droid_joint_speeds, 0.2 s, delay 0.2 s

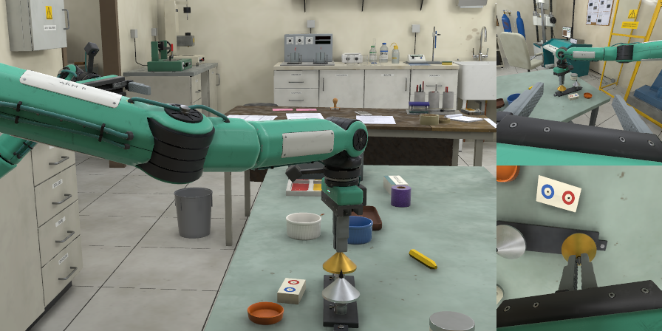R joints 70 29 -67 43 -111 85 -147, 779 -372 89, 0 0 -100, 37 93 0, 7. L joints 23 24 -6 117 -85 68 -45, 549 115 348, 24 -97 -7, -97 -24 -9, 110. Torso joints 692. Camera 9 -1286 509, 51 83 -22, 85 -53 -1

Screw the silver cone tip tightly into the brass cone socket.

[-0.03, 0.01, 0.10, 0.05, -0.08, 0.05, 2.01, 0.96, 0.00, 0.00, 0.00, 0.00, 0.00, 0.00, 0.00, 0.00, 0.000]
